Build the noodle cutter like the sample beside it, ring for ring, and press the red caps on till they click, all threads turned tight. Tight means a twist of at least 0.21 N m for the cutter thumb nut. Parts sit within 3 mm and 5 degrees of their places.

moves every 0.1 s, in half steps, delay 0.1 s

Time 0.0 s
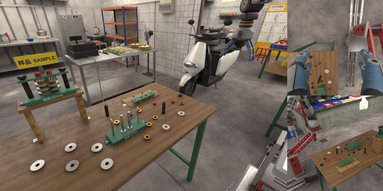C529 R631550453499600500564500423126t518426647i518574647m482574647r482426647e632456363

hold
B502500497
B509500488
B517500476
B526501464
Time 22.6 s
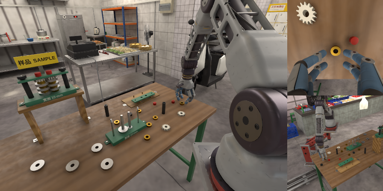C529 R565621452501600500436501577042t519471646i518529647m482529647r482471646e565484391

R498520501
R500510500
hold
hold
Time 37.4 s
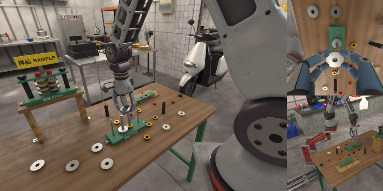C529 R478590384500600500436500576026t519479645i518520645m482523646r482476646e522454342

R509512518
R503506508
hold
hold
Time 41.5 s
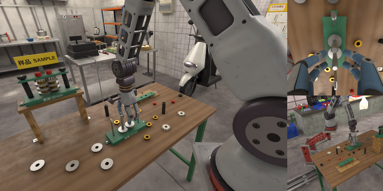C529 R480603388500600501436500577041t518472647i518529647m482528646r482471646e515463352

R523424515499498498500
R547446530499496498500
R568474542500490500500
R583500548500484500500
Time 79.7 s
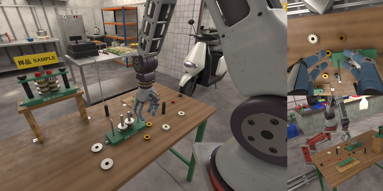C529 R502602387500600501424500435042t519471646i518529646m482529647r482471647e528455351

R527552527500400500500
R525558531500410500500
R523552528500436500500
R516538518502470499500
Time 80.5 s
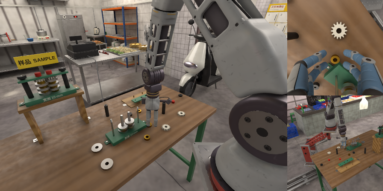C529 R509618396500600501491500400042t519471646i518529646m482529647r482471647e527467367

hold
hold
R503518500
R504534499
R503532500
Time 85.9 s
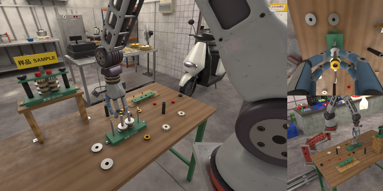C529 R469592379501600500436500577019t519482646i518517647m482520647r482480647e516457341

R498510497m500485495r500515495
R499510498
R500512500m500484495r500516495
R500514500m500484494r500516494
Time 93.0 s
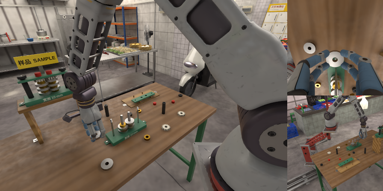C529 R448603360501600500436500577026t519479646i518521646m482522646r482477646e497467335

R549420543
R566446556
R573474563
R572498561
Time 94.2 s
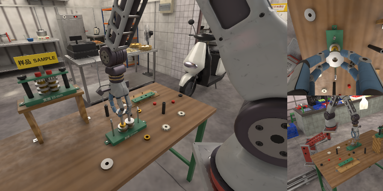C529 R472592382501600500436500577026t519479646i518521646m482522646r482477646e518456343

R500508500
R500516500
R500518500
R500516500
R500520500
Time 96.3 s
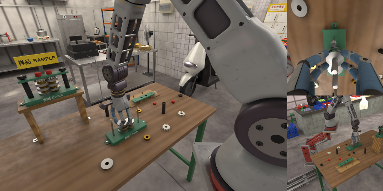C529 R472608382501600500436500577030t519477646i518523646m482524646r482475646e509465350

Rt500499500i500501500m500500499r500500499
Rt500497500i500502500m500502500r500498500
Rt500496500i500504500m500503500r500496500
Rm500503500
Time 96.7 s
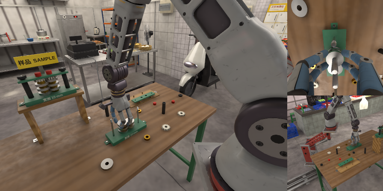C529 R472608382501600500436500577034t519475646i518524646m482526646r482473646e509465350

Ri500503500r500498500
R500498500t499499500
R500486500i500502500
R500468500t499499500
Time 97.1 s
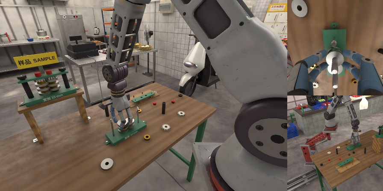C529 R472608382501600500436500577039t519472646i518527646m482528646r482471646e510465350

R500444500m500501501r500500501
R502428503
R511432525
R522450551
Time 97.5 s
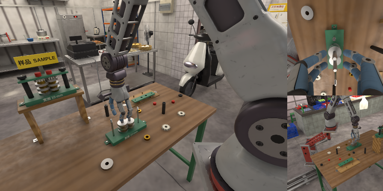C529 R473595382501600500436500577041t518471646i518529646m482529647r482471647e515459345

R533472575
R539488590
R544508597
R543524595
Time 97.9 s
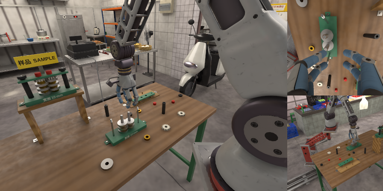C529 R480590399500600500436500577042t518471646i518529646m482529647r482471647e522458349

R539542590
R537554584
R533568575
R530576567
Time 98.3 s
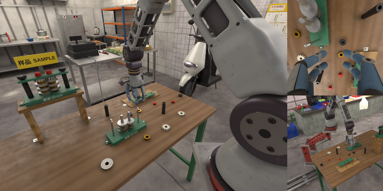C529 R489599419501600500436501577042t518471646i518529646m482529647r482471647e523466363

R526576555
R521568542
R512550526
R506530515
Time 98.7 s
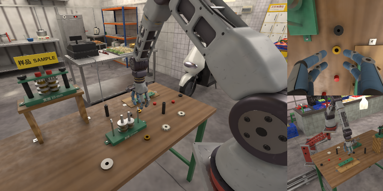C529 R494615430501600500436501577042t518471646i518529646m482529647r482471647e523479376

R503514508
hold
R500502500
hold
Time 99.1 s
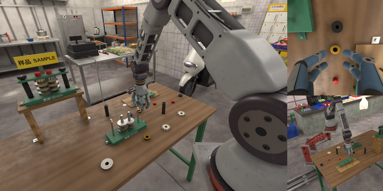C529 R494618431501600500436500577042t518471646i518529646m482529647r482471647e523482379

hold
hold
R497516500
R497532500
R497532500
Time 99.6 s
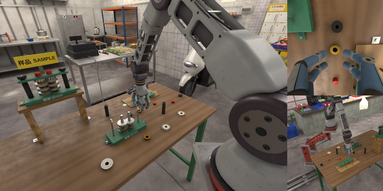C529 R494619431501600500436500577042t518471646i518529646m482529647r482471647e522483379

R500520500
R500512500
hold
hold
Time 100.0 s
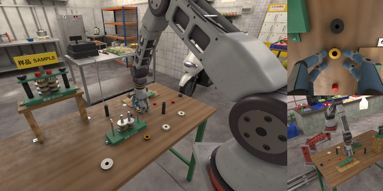C529 R494624431501600500436500577042t518471646i518529646m482529647r482471647e521486381

Rt500502501i500497501m500496500r500504500
Rt500506501i500494501m500493500r500508500
Rt500509500i500491500m500490500r500511500
Rt500506500i500495500m500495500r500505500
Rt500506500i500494500m500495500r500505500
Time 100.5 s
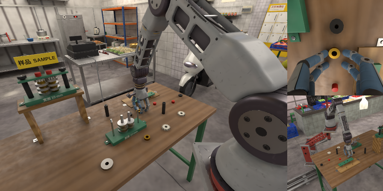C529 R493624431500600501436500577033t518477647i518525647m482523647r482477647e521486381

Ri500495500
Rm500497500
Rt500506498i500492498m500494498r500507498
Rt500510496i500486495m500488495r500513495
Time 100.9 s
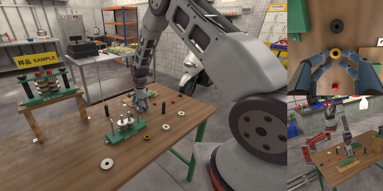C529 R494624431500600500436500577027t518480647i518523647m482519647r482482647e521486381

Rt500511496i500485495m500488495r500513495
R502496499t500509497i500487496m500494498r500506498
R502486499t500507497i500489496m500500501r500499500
R499462496t500506498i500491497m500503501r500497501
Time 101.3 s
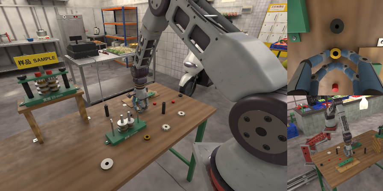C529 R494624431500600500436500577024t518482647i518522646m482508643r482493643e521486381

R496438491t500505498i500493498m500504501r500496501
R494420482r500496501
R493412473i500492498m500501501r500498501
R490412460t500508497i500489496m500497499r500502499
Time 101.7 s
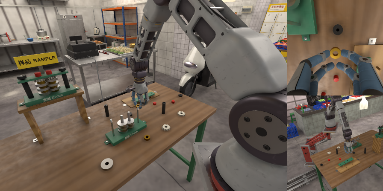C529 R493612429501600501436500577025t518481647i518522646m482511644r482490644e523477375

R486418451t500509497i500487496m500495498r500505498
R485428439
R482442429
R480460418r500501500
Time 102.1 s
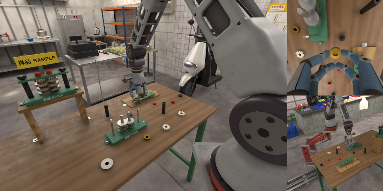C529 R490594418501600501436500577024t518481646i518522646m482508643r482493642e526464362

R476480411t500508497i500488496m500500501r500500501
R477498415
R481512427i500489497m500501500r500499500
R487516445t500507498i500490497m500501500r500498500
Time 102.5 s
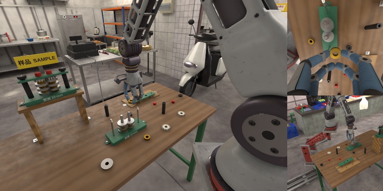C529 R486589400501600501436500577024t518481646i518522646m482508643r482492643e526456350

R491514464t500506498i500491497m500503500
R494508482i500491498r500498501
R497504492t500507498i500490497m500501500
Rt500508497i500489496m500498499r500502499
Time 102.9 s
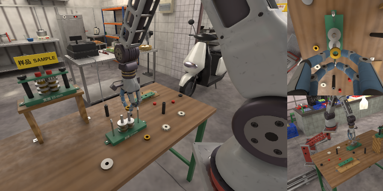C529 R484592391501600501436500577025t518481647i518522646m482510643r482491643e523456347

Ri500488496m500497499
hold
Rt500509497i500488496
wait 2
R500504497
R502510496
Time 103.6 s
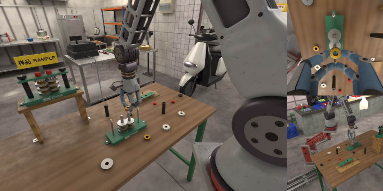C529 R484592391501600500436500577024t518481646i518522646m482508643r482492643e523456347

R500512497
R500510500
R500510500t500508497
R500514500
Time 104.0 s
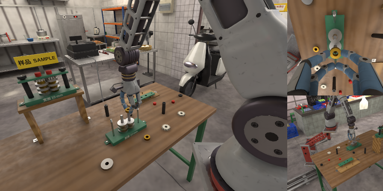C529 R484594391501600500436500577024t518481646i518522646m482508643r482492643e522457348

R500518500
R500524500
R502532499
R500538500
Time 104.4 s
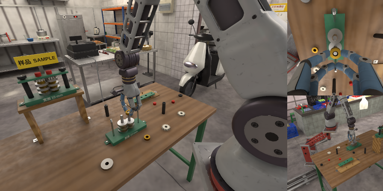C529 R484598391501600500436500577024t518481646i518521646m482508643r482492643e521459350

R500538500
R500538500
R502526499
R500514500
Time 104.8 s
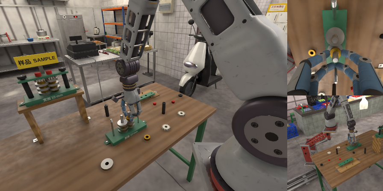C529 R484605391501600500436500577024t518481646i518521646m482508643r482492643e517463354

hold
hold
hold
Rt500504499i500494499
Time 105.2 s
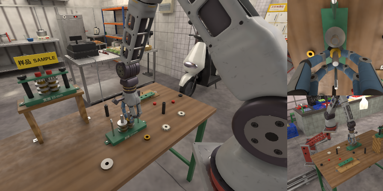C529 R484608391501600500436500577024t518481646i518521646m482508643r482492643e516464355

Rt500499500i500499500
Ri500501500m500501500r500499500
hold
Rt500500499i500501499m500502500r500498500
Rt500499499i500501499m500502500r500498500
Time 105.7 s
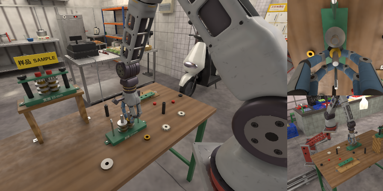C529 R484608391501600500436500577028t518479647i518523646m482509643r482491643e516464355

Rt500495500i500505500m500506501r500494501
Rt500492501i500508501m500515503r500485503
Rt500491501i500510501m500518503r500482503
Ri500506500m500515502r500485502
Ri500502500m500509501r500491501
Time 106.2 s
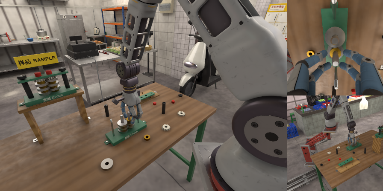C529 R484608391501600500436500577043t518472647i518531647m482522645r482478645e516464355

Ri500499500m500504501
R500492500i500498500m500502501
R500478500
R500456500
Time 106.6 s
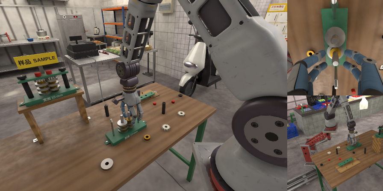C529 R484607391501600500436500577047t518469647i518532647m482530646r482470646e516464355

R500432500
R494426485
R482440459
R470462433
